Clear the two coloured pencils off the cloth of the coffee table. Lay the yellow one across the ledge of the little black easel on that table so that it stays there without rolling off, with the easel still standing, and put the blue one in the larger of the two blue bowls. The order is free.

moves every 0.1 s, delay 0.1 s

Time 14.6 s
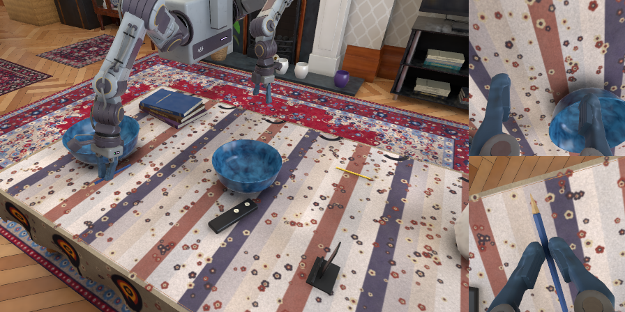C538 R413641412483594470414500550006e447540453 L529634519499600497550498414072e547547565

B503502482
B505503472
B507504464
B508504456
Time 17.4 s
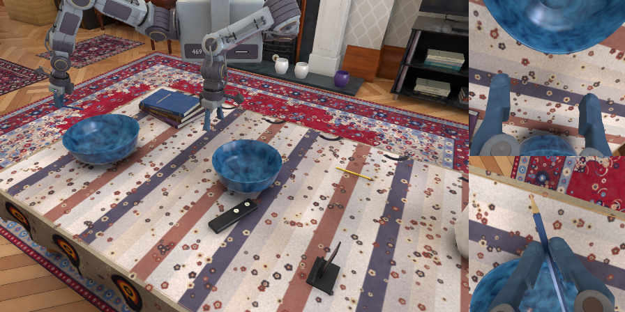C538 R333641516466594500499500600006e386540508 L485634471497600499452498413072e534547479

R530504483500488497500
R540505477500483496500
R548506473500479494500
R552507471501475493500
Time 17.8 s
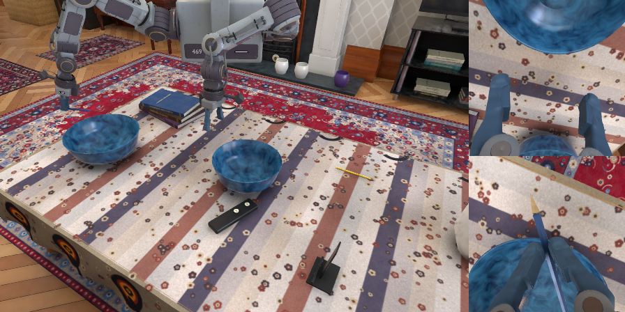C538 R342642511469595496487500599006e390538505 L485634471497600499452498413072e534547479

R554507470503474493500
R553509471504474492500
R546521475504479493500
R535535481503484494500
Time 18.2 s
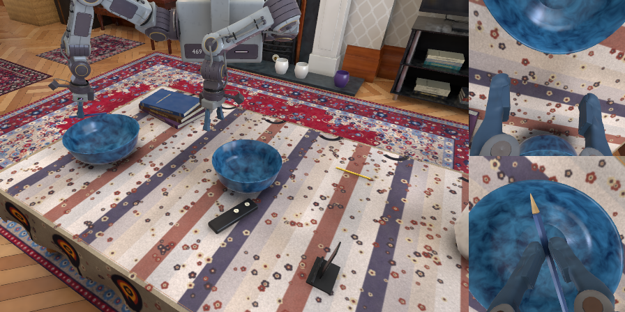C538 R361645501479597490457500590006e396536499 L485634471497600499452498413072e534547479

R521549489502491496500
R509555495
R503556499
R500553501499500500500
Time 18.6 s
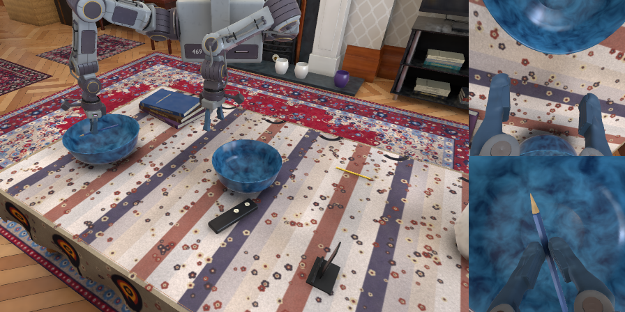C538 R370663495486599491444499583006e392553492 L485634471497600499452498413072e534547479

R500545501
R500535501
R499524500
R499516500
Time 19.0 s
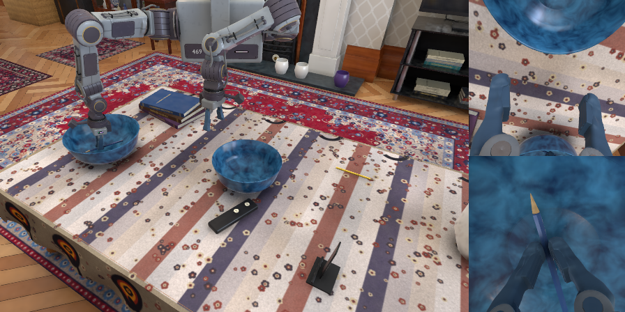C538 R370679496486598491444500583006e389566492 L485634471497600499452498413072e534547479

hold
R500503500
hold
hold
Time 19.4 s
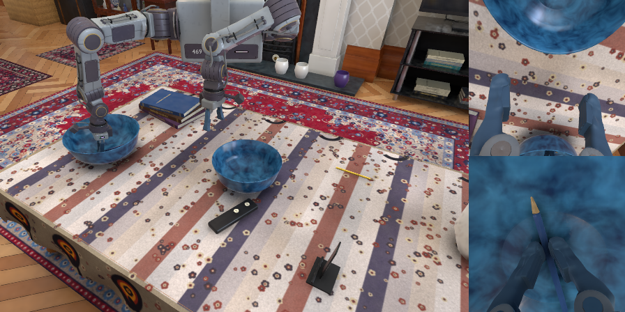C538 R370682496485598490444500583006e389568492 L485634471497600499452498413072e534547479

R500500500500500500512
hold
hold
hold
hold
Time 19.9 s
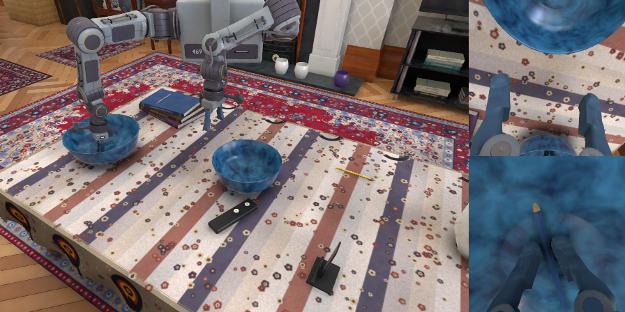C538 R370682496485598490444500583018e389568492 L485634471497600499452498413072e534547479

hold
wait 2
R500490500 L510502499499500500500
R500479500 L521505497497500501460
R500463499 L536508495495500501460
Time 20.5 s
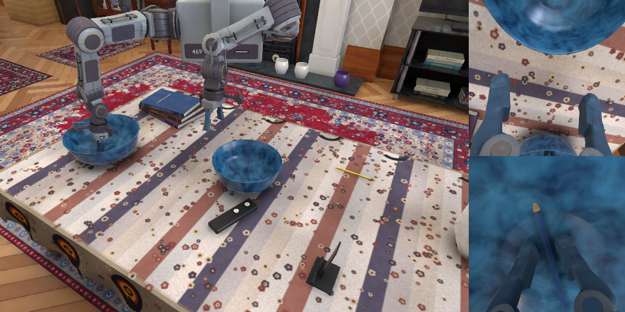C538 R370681496485598490444500583018e389567492 L485634471497600499452498413072e535547479

R501451499500500500540 L547511494493500502460
R500441500500500500540 L556512493491500501461
R498437499500500501540 L560513492489501501500
R491439495498500504540 L563514493489501500500
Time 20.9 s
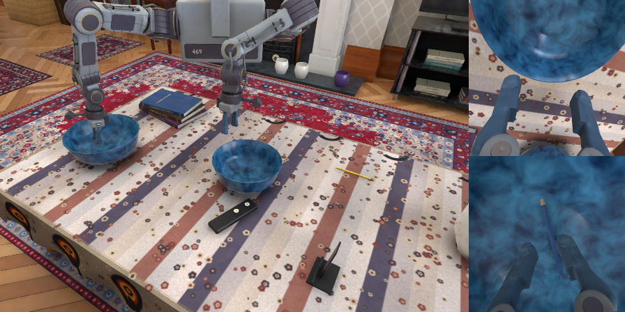C538 R370662495485598490444500583028e394546494 L503638468495599489452488413044e553547478

R485446491496500507540 L563515493490500500500
R482459489494500508500 L563515494491500499500e554509513
R484473490495500508500 L563516496493500497500e553513516
R489486493 L564516497495500495500
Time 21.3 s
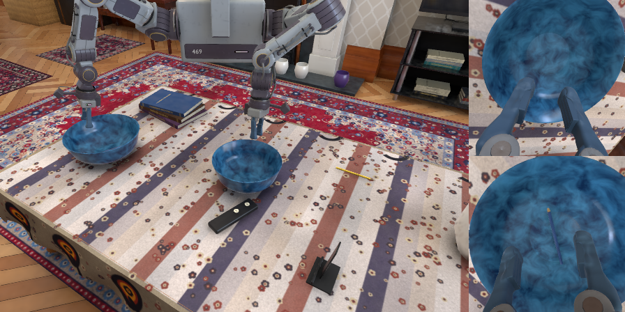C538 R366644492478596485444500583064e400534498 L526644466495597477451477416026e572549483

R495494497499500503500 L564517498497500493500
R498498498 L564517499500500492500
L564517501502499491500
L563518504504499490500
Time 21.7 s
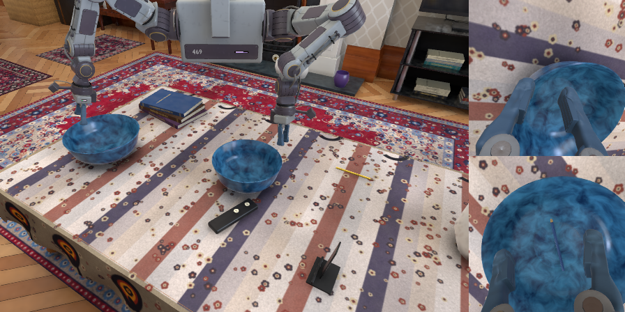C538 R364641491475595483444500583072e401533498 L549650465503597474449479417026e587553491

R500500500 L563518507505499490500
L563517511505499490500e524510522
L563517515505499490500e524510524
L562518519505499491500e523513525
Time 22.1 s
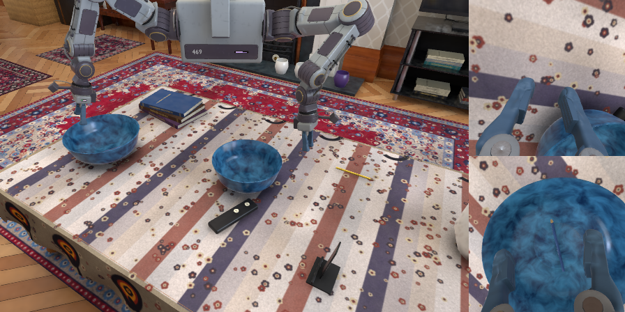C538 R363641491475595483444500583072e401533498 L572656468514597480448490415026e596557499

L559520520504499491500e521514525
L553524517503499493500
L545527513
L532526507500500497500
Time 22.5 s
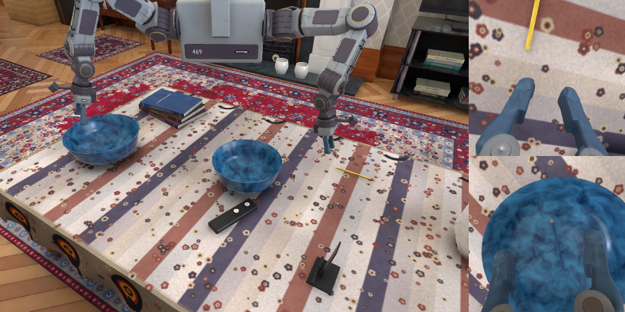C538 R364642491475595483444500583072e401533498 L592664475523596485448499414026e602563507

L519522502
L508514499
hold
L501501499500500500500
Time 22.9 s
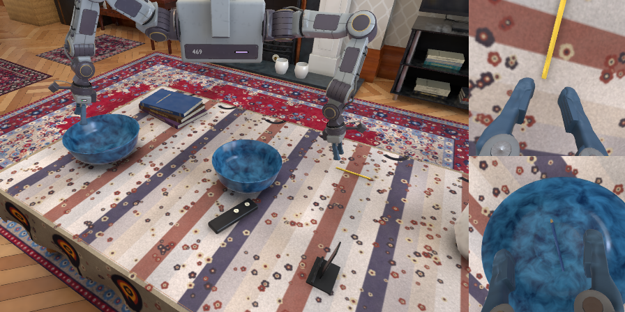C538 R363641491474595483444500583072e401533498 L599671476525596485448500414026e603566506

L501500499
hold
L500501499500500501493
L502506499501500502500
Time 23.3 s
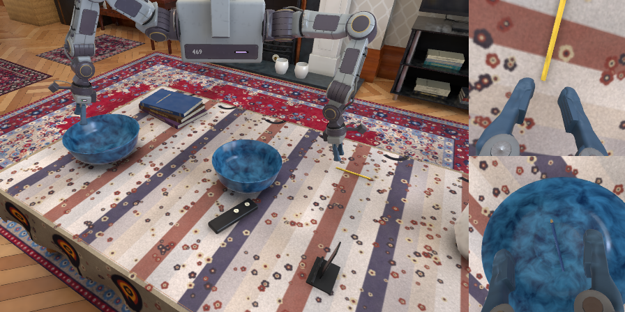C538 R364641491475595483444500583072e401533498 L599672476525596485448500414026e603566506

L505513499503500504500
L508521498504500507500
L509526497504500508500
L508526498503500506500
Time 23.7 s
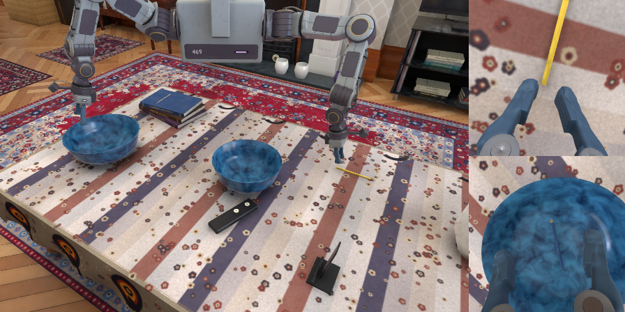C538 R364641491474595483444500583072e401533498 L601677475520597489448500414019e601570504

L505522499502500504500
L502514500
L500508500
L500504500
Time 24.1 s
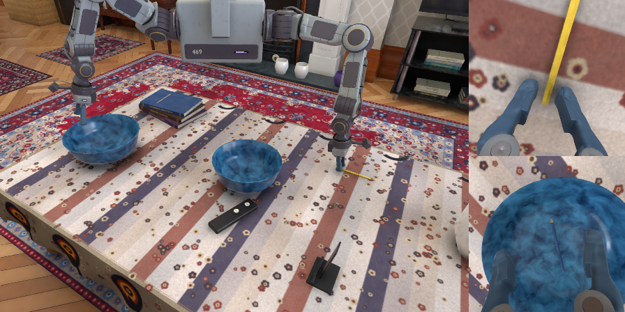C538 R363641491474595483444500583072e401533498 L603684475515598491448500414019e600574501

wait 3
L500502500500500500491
L500502500500500500491
L500502500500500500491
hold
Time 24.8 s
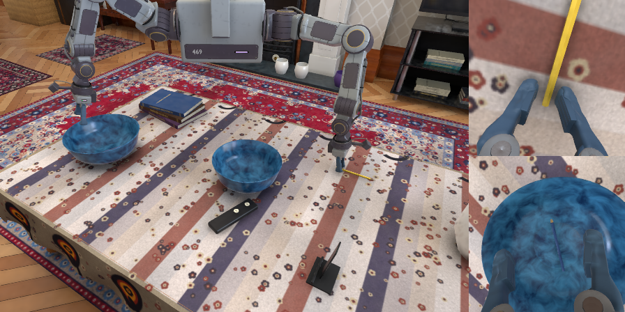C538 R364642491475595483444500583072e401533498 L603684475515598491448500414019e600574501

L500502500500500500491
hold
hold
hold
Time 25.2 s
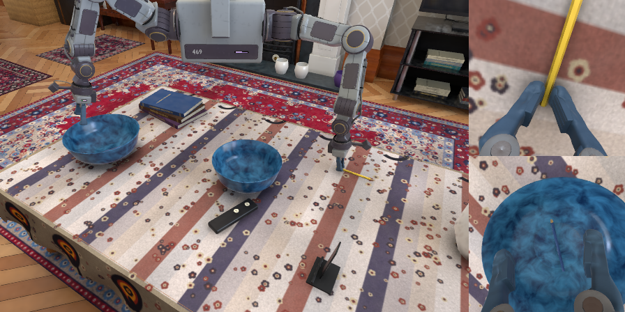C538 R364641491475595483444500583072e401533498 L603685475515599491448500414006e600574501

L500498500500500500497
L500492500
L500482500500500499500
L500470500499500498500
